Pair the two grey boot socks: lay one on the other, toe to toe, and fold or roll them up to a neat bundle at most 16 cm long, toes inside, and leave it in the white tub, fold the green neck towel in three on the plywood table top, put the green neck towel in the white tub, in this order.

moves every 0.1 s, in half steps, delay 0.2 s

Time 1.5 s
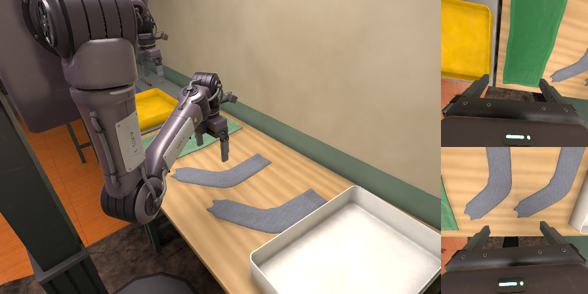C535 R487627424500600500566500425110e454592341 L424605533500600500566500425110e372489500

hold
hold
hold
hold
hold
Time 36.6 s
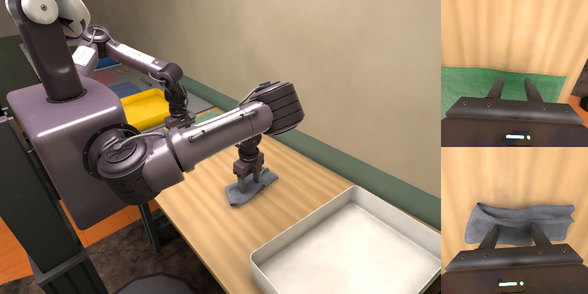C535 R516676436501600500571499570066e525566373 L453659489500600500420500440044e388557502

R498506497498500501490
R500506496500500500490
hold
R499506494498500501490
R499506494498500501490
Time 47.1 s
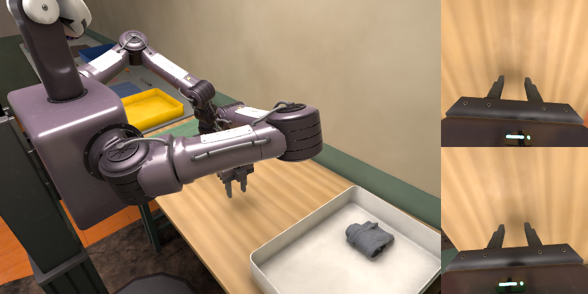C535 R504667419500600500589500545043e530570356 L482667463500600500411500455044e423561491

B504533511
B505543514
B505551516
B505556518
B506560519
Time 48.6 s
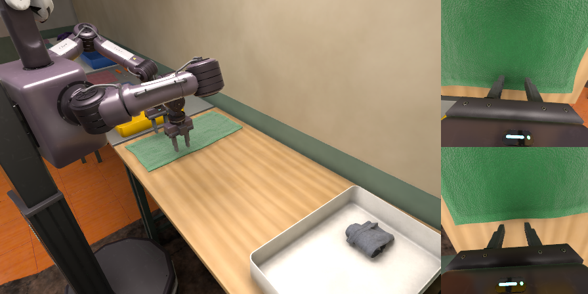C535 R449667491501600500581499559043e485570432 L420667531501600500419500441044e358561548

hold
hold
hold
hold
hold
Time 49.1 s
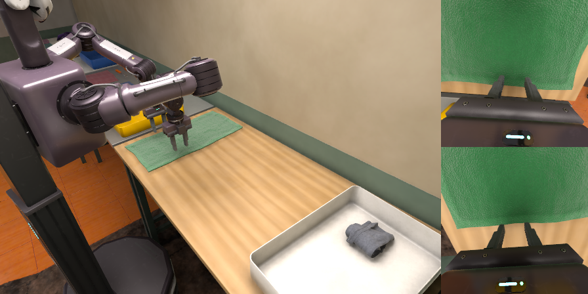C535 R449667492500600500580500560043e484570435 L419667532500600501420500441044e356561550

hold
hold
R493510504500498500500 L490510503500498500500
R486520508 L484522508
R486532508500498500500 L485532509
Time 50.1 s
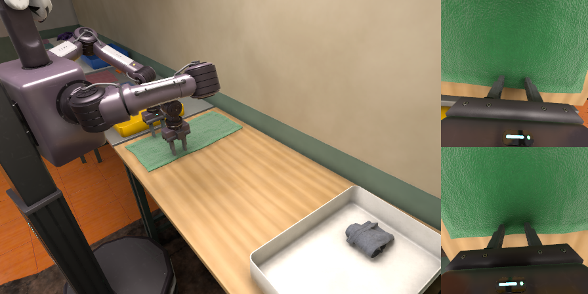C535 R446676495500600500579500561043e483575439 L416676534500600500421500439044e355567551

R499502498500500500490 L499502498500500500490
R499504498500500500490 L499502498500500500490
R499502498500500500490 L499502498499500498490
R499502498
R499502498500500500490 L497502499500500500490
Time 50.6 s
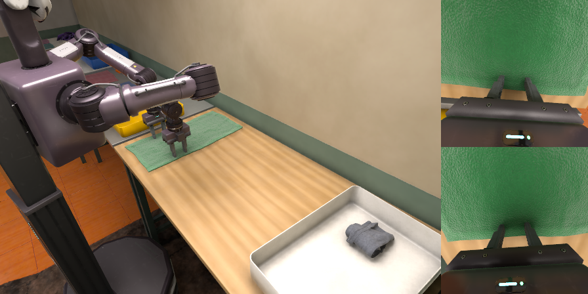C535 R446677495500600500579500561043e483576439 L416677534500600501421500439044e356568551

R499502498500500500490 L496502498500500500490
R499502498500500500490 L499502498500500500490
R499502498498500501490 L499502498500502500490
R499502498498500501490
L497502499500500500500
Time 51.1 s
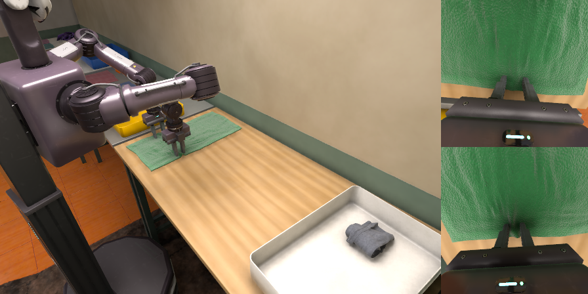C535 R446677495500600501579500561023e483576439 L416677534500600500421500439034e355568551

R499502498500500500492 L497502499500500500490
R498502497500500500493 L497502499500500500490
R498502497500500500493 L499502498500500500492
R501502497500500500493 L499502498500500500492
L496504498
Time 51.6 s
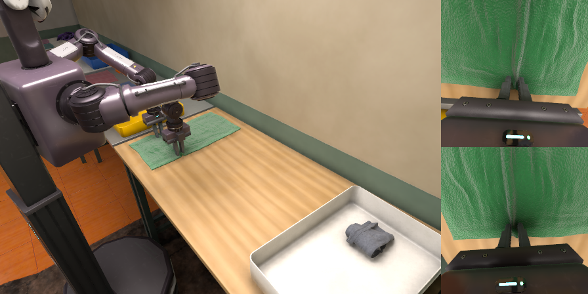C535 R446677495500600500579500561014e483576440 L416677534500600500420500439015e355568551

hold
hold
R501484497 L496484498
R501460497 L496462498
R499438498e499464494 L497438499e489464497
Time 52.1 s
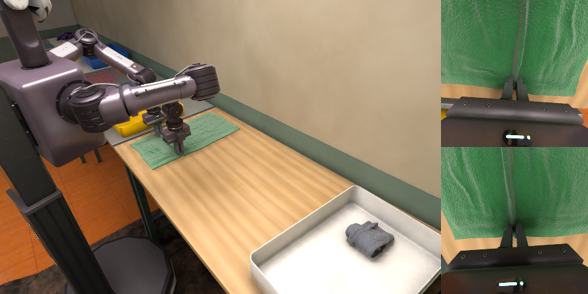C535 R446677495499600500579501561007e483576439 L416677534500600500420500440007e355568551

R496420498e494440494 L497420499e485454495
R496400498e487418489 L496398498e479446492
R499386498e483410482 L496384498e477440488
R498378497e475406478 L495378499e475440485
R494376494e467404473 L492378495e476430475
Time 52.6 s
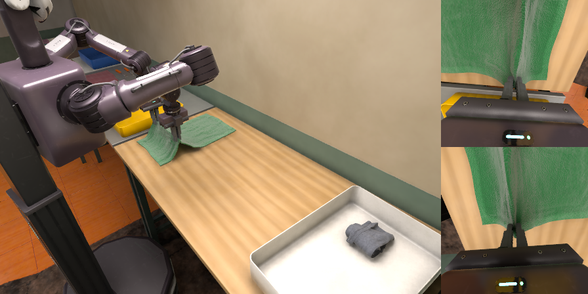C535 R446655495499600500579500561007e482562436 L416655534501600500420501440007e350557551

R490378492e460406468 L488378491e474422464
R487378489499500498500e455414464 L487378489e471416455
R485378486e450420463 L484380489e471420447
R483378487e447428462 L484378489e471426443
R484380489e440432461 L484380489e473428435
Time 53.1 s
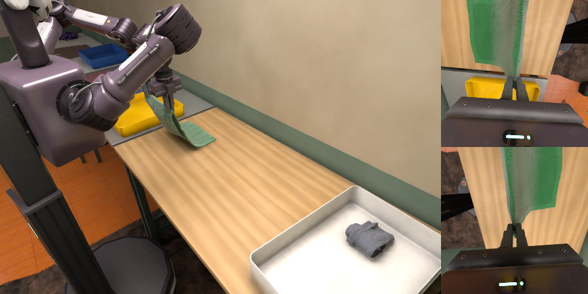C535 R444621493500600500579500561007e472536426 L414621532501600500420501439007e341536543

R490388492e443444471 L488388491e482440434
R511426507e463468497 L511426507e512466453
R535470528e481488523 L535470528
R556514543e498502539 L554512544
R561540547e508512544 L561540547
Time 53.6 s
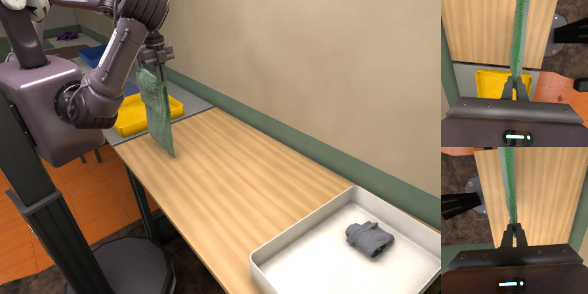C535 R443594492500600501579499561007e458520417 L413594532501600500420501439007e335519527

R557548545 L557550545
R553552538502500496500 L552552541502500496500
R553560538507500491500 L551560539507500491500
R553568543510500489500 L552570541510500489500
R554576544511500487500 L554574544509500488500
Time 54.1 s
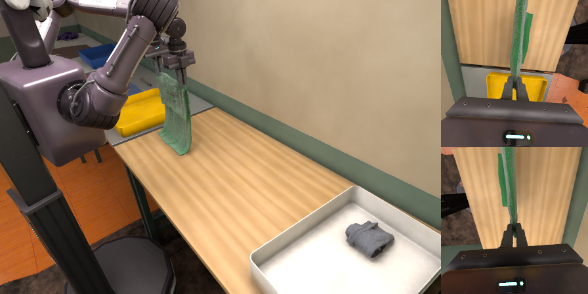C535 R460606505501600501579499561007e460523428 L430606545501600501420501440007e352525527

R557578545511500487500e531550540 L557578545511498487500
R556576543511500487500e535560540 L557578545511498487500
R555576542509502488500e534568538 L556576543511500487500e541566522
R552572541510502489500e531570537 L552572541511500487500e538572521
R548566537510500489500e526564531 L546566538509500488500e535570516
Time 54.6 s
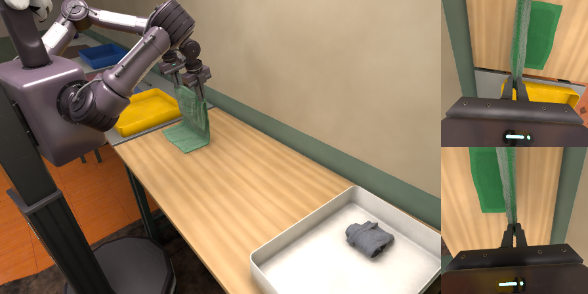C535 R476627518512599509578485560006e468535437 L446627557512599509421515440007e363538533

R535552528508500490500 L535550528507500491500e528560511
R522534517505500492500 L522532517505500492500
R509514507 L508514509
hold
R497498499502500499500
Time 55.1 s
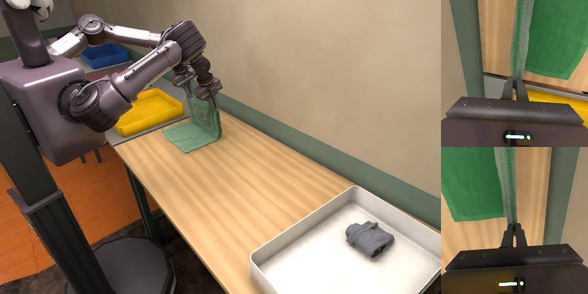C535 R487641526519597514577476559006e473548444 L457641565519597514423524441007e371553537

hold
L497500499
hold
hold
R487500489502500496500 L486502492503500498500
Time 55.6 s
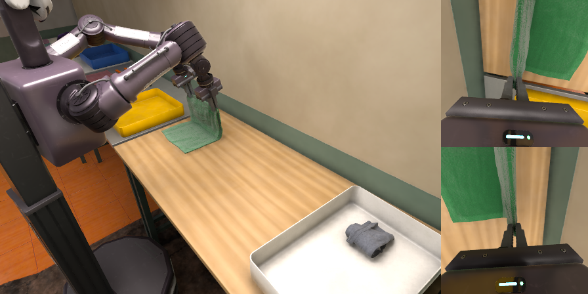C535 R487641526519597515577475559006e473548444 L457641565520597515423525441007e371553537

R472504480506500494500 L473506481506500494500
R453510465508500490500 L454510467508500490500
R438516451510500485500 L438514455511500487500
R430524446511500484500 L431524450513500483500
R429530447513500483500e500502500 L433530449512500481500e440500529
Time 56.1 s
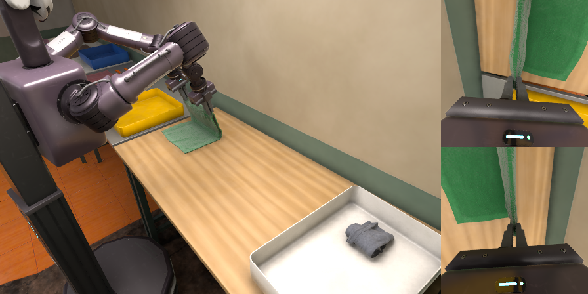C535 R480643520525595520575468558006e475548440 L450643560525595519424531443007e364551542

R440542454513502483500e493506520 L440544454513500483500
R451554461511500484500 L451554464511500484500
R460562468510500485500 L461562470510500485500
R464566470510500485500e499560549 L465566472512500486500e488560526
R465566472511500487500e495570554 L466566474512500486500e484578528
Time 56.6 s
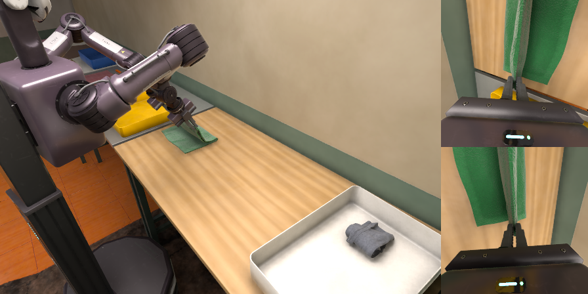C535 R463655508540587531569450553006e475550441 L434655548540587530431550447007e348552550

R465564472512500486500 L467564476512500486500e486576523
R470552476511500487500 L472552480509500488500e486560515
R478536483507500491524 L477536486507500491523e482552513
R488518491 L488518491504500495500e486534508
R496506493501500497500 L495504496e496514505
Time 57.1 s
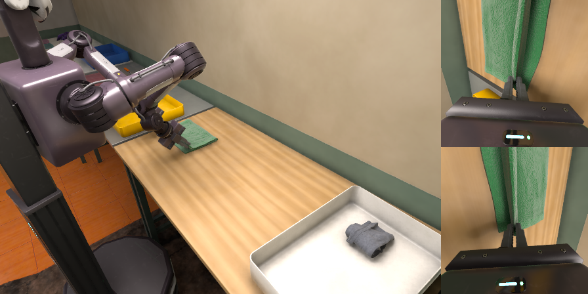C535 R454672501550578539562437547006e472565457 L426672542550578538438563453007e344569556

Le499506503
hold
hold
hold
hold
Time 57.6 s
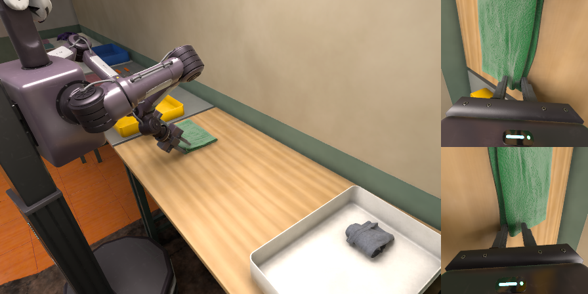C535 R454673500551576539560435547029e469568460 L424673541551577539439564453030e342574557

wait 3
L500500496
hold
hold
R488484491 L489484490
R481470484498500501504 L481470484500500500503
R486462488493502509500 L486462488493500509500
R494464494485502518509 L495462496485500518509
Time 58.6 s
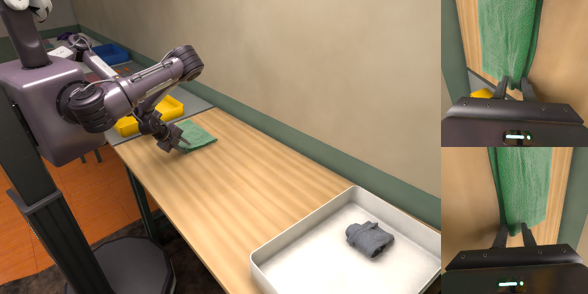C535 R453672500551577539561436547030e469567460 L424672540551577539439564453030e341574557

R507472503478500529500 L508470502480498528500
R513480511473500537518 L517478509475500536517e537474487
R512492512473500537500 L515492505471502538500e545480485
R504504511475502536513 L510506501472502535513
R498512508480504528500 L502514496477502528500
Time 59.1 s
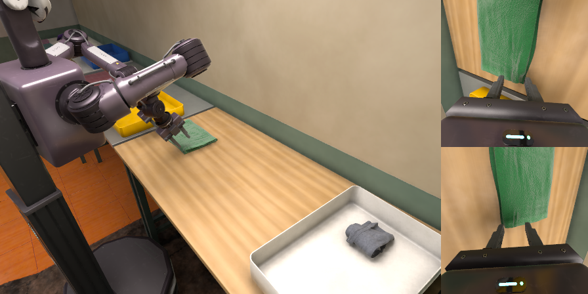C535 R452664499534591525572458555053e477560445 L423664540534590526428543445053e343567556

R495514503486502520500 L499514494486502520500
R495510499492502510500 L497508495494502510500
hold
R496498498500500500500
hold
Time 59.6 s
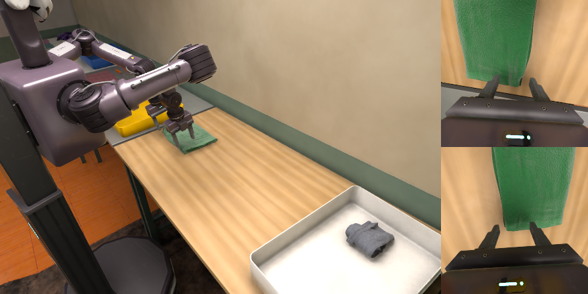C535 R453667501512599509580485558066e480563441 L425667539512599509420515442066e352567553

hold
hold
hold
L498500501
hold
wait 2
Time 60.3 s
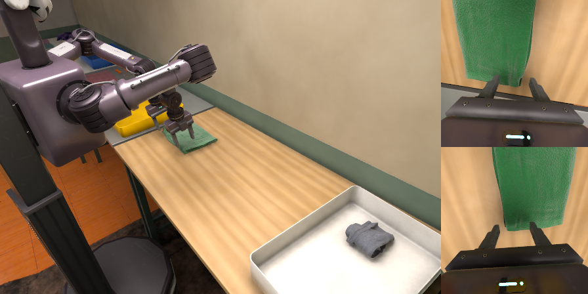C535 R453667501512599509580485558066e480563441 L425667540512599509420515442066e352567553

R498512501 L498510501
R497524502500502500500 L498524504500502500500
R497534502e495518519 L499534505
R498536504500502500500e493514520 L500536507499502498500
R497530502e494516517 L500530504
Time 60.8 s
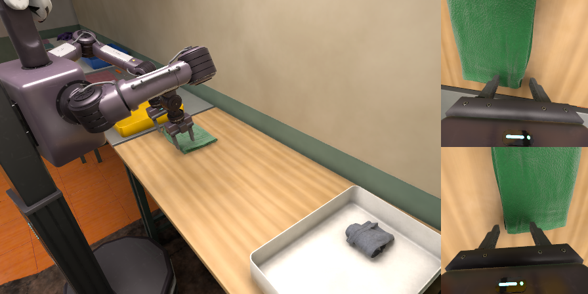C535 R452670502512599508581485558066e480564442 L425671540512599509420515442066e353569553

R497522499502502499500 L498522501500502500500
R497510499 L497510499
R499502498500500500460 L497502499500500500460
R499502498500500500460 L497502499500500500460
R499504498500500500460 L497504499500500500460
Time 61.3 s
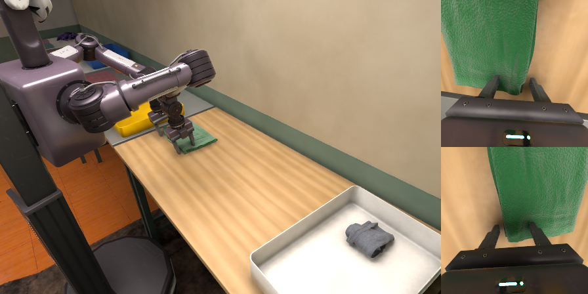C535 R452676502512599509581485556066e479567445 L425676542512599509419515444066e353573553

hold
R500502500500500500460 L500504500500500500460
R499502498500500500490 L499502498500500500490
R498502497498500501490 L495502496500500500490
R497504495498500501490 L493504497499500503490
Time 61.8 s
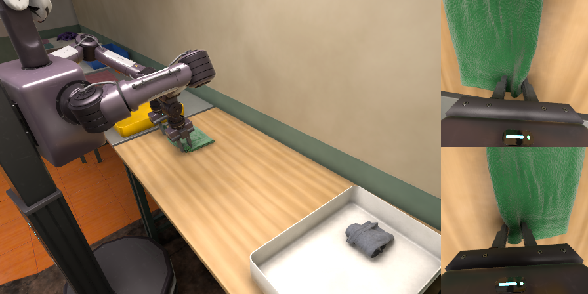C535 R452677503513599509581484556027e479568446 L426677542513599509419516444025e353573553

R497504495498500501490 L496506498499500503490
R497504495498500501490 L496504498500500500490
R498504497498500501491 L497502499500500500490
R498504497498500501493 L497504499499500503490
R498506497498500501493 L497506499499500503492
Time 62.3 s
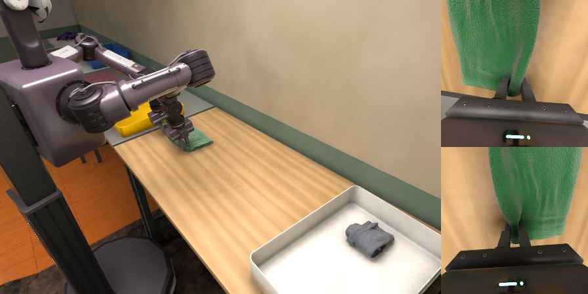C535 R452676503513599509581484556014e479567446 L425676542513599509419516444019e353573553

R498506497498500501494 L497506499498500501493
R498506497498500501494 L497504499500500500490
R498506497498500501494 L497504499500500500490
L497504499498500501490
L496504498498500501491
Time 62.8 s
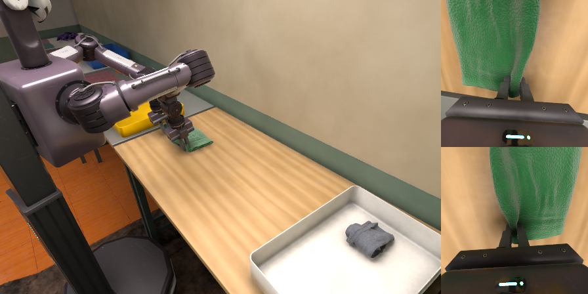C535 R452676503513599509581484556011e479567446 L425676542513599509419516444017e353573553

L496506498501500502491
L496506498501500502493
L495506499498500501494
L495508499498500501494
L493510500499500503495
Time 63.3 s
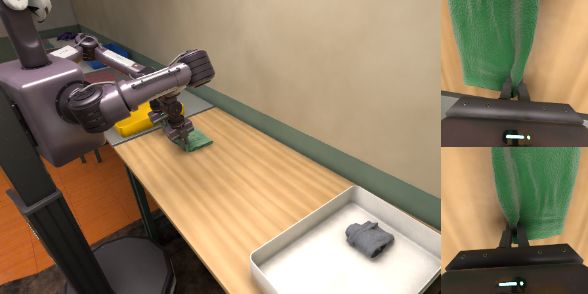C535 R452676503513599509581484556011e479567446 L426676542513599509419516444009e354573553

L493510500499500503495
hold
R498500497 L493504500
R498480497 L493484500
R499458498 L496462500
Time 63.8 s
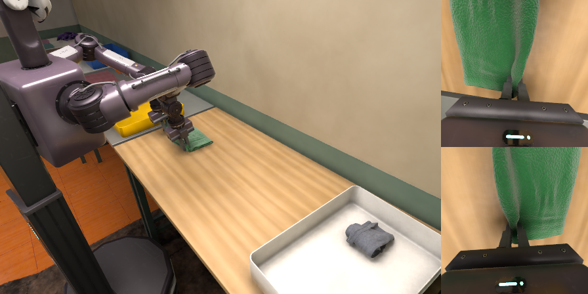C535 R452676503513599509581484556011e479567446 L426676542513599508419516444009e353573553

R505436501 L502438503e500466496
R510418506 L511416507e500456493
R517404509 L515404510e501454490
R519400512 L521400515e502452487
R514404515500502500500 L526404520502502499500e507454484
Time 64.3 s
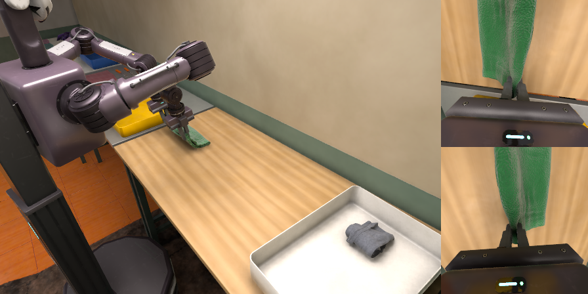C535 R454660504512599509581485556010e479560442 L427660543512599508419515444008e352566553

R506412515501508497500e477444497 L528414520502508496500
R498426513500522493500e467440511 L529426522503522493500
R491436512503532489500e459444522 L533434524504532491500
R487442513503536489500e452442524 L535440528504536488500
R485442514503536489500e443438525 L538442529504536488500
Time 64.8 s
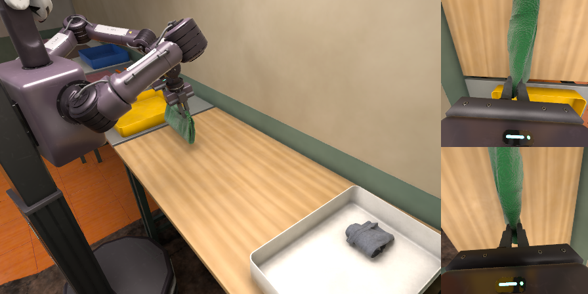C535 R457637508516598508586482547010e474546438 L435637549516598508413518453008e351554549

R484442512503536489500e437440524 L538442529503536489500
R486442511504536488500e439450523 L540442528504538488500
R484442512504536488500e436456522 L540442528504538488500
R486446511504536491500e432458519 L536446525504534488500
R489456509502528492500e442468516 L528456520504526491500
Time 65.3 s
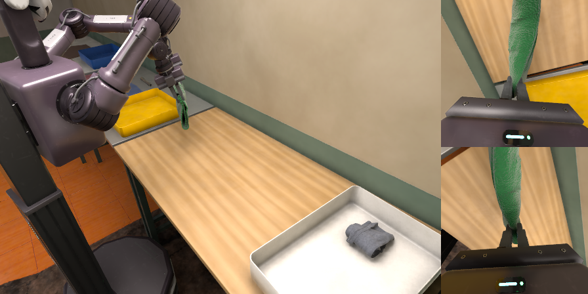C535 R453620512529596503595471515010e459529443 L447621557528596503405529486008e352547546

R491468505501520495500e462484514 L520468514503520493500
R496484500 L510484506
L502496499501504497500
hold
R498500497502502499500
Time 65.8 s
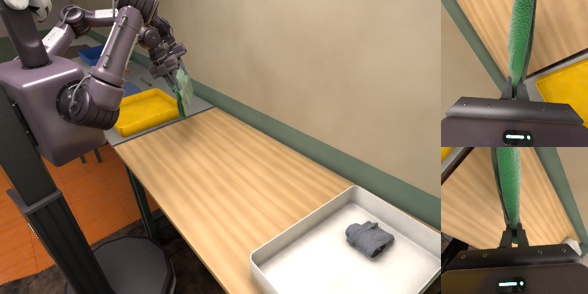C535 R451612514534594499594466497010e446521446 L453612562534594499406534503008e355545543

L499498498
hold
hold
hold
R501500497 L498500497
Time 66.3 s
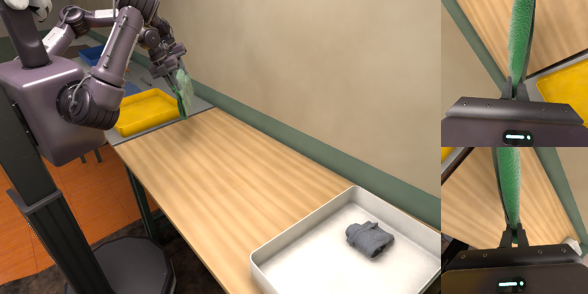C535 R451612514534594499594466496010e446521446 L453612561535594499406535503008e354545543

hold
hold
hold
hold
hold
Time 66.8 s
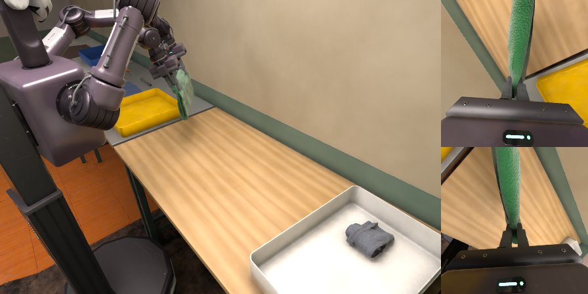C535 R451612514534594499594466496010e447522446 L453612561535594499406535503008e354545544

hold
hold
hold
hold
hold
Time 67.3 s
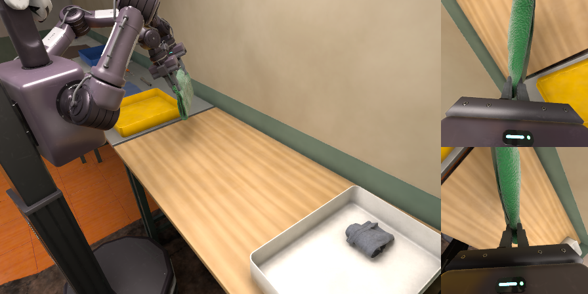C535 R451612514534594499594466496010e447522446 L453612561535594499406535503008e354545544

hold
hold
B500499498
B502494492
B504487482
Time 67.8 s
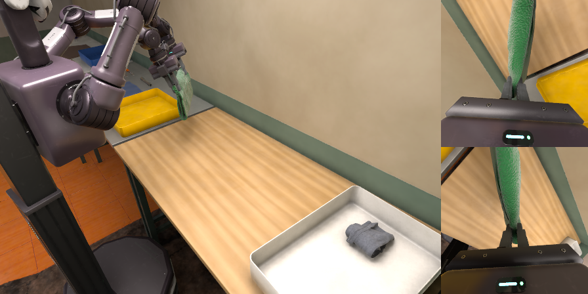C535 R451612514534594499594466496010e447522446 L453612561535594499406535503008e354545543

R505500492 B506480472
B507473462
B509466453
B510461445
B511457439
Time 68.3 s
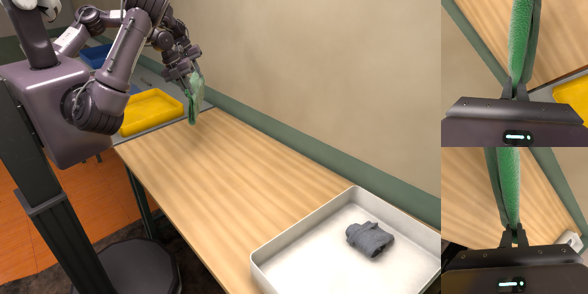C535 R468612500534594495593466487010e456522435 L475612547535594495407535513008e372545540

L498496497 B512452433
R498498497 B512449428
B512447425
L499498494503502501500 B512445423
B513444422
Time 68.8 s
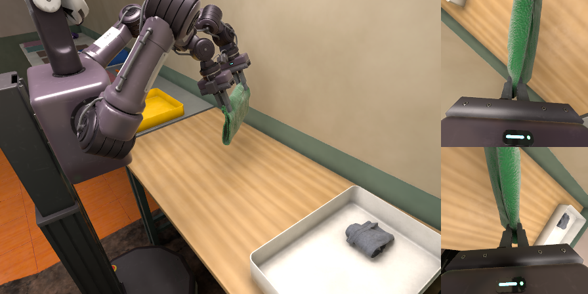C535 R505612457532594487587466464010e475522399 L523612500532594486413535536008e419545521

B513445423
B513447424
B512449427
B511452433
B511456439
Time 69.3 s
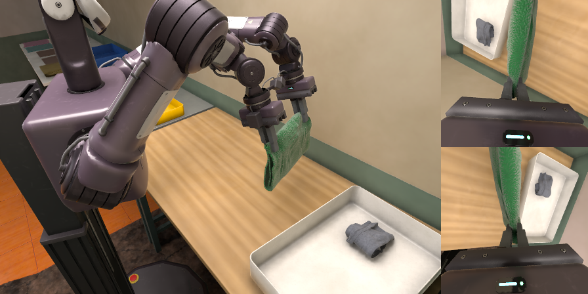C535 R532612396526594478572466440009e486521350 L562612432526594478428534561008e469544482

B510461444
L496498505 B508467452
B507473461
B506479470
B504486480
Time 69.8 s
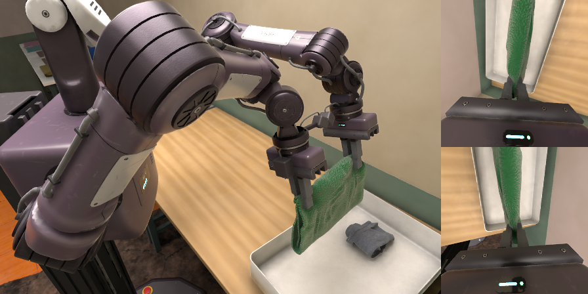C535 R539612348521594474557466425009e484521311 L577612377521594474443534575008e498544444

B502493491
hold
hold
hold
R498498497500502500500
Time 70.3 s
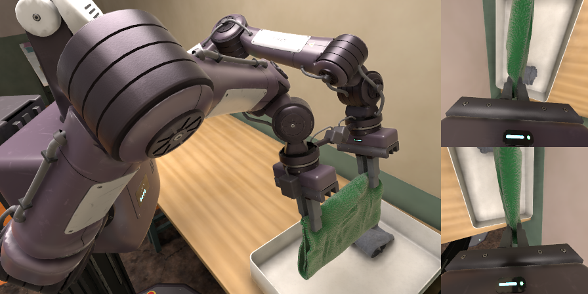C535 R539612337520594472554466423009e482522300 L578612364520594472447534577008e505545432

hold
R498500497
hold
hold
hold
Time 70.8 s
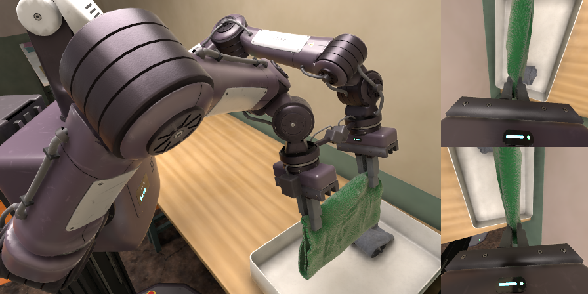C535 R539612337519594472554466423009e483522300 L578612364520594472447534577008e505545432

hold
hold
hold
R502514487 L502514487
R508532474 L510532473
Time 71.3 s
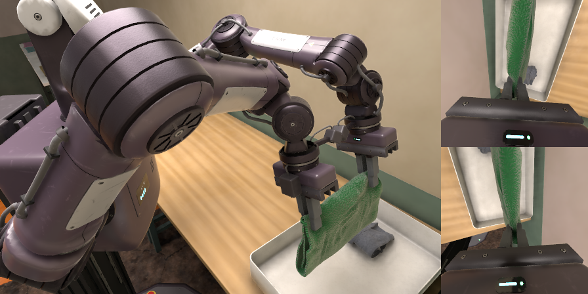C535 R539612337519594472554466423009e483522300 L578612364520594472447534577008e505545432

R518552459500504500500 L518552459
R523564449 L523564449499504498500
R524570446e528532476 L524572443
R520572448 L522572447
R511574461501504497500e537552473 L515574459501502497500
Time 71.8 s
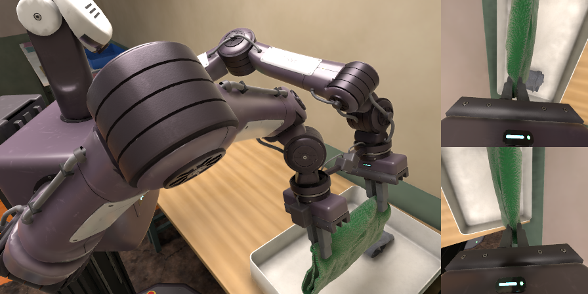C535 R544625328519594471553466422009e487527296 L583625355519594471447534578008e509551424

R502576480e540558481 L505576476
R487572510500502500500e536546506 L487572510500502500500
R473564537501502502500e534540522 L472564540501502502500
R466556553508502505500e533550504 L466556553508502505500
R464552552517500509500e527554491 L465552554515502510500
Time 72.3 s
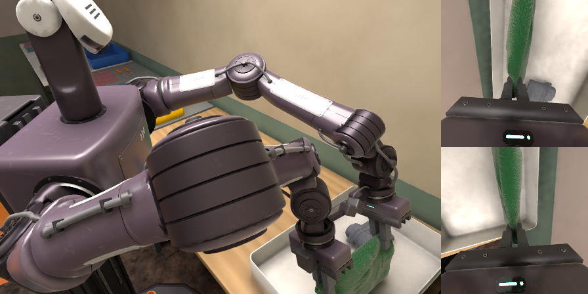C535 R545646323518594472552466422009e496538291 L585646349519594472448534578008e513563415

R465550547521502511500e521546488 L464550549521502511500
R465548547520502514500 L463548548521502511500
R465546547520500514500 L466546548519500512500
R468544545518500510500 L468546547518500510500
R473542537511500507500 L471544538514502508500
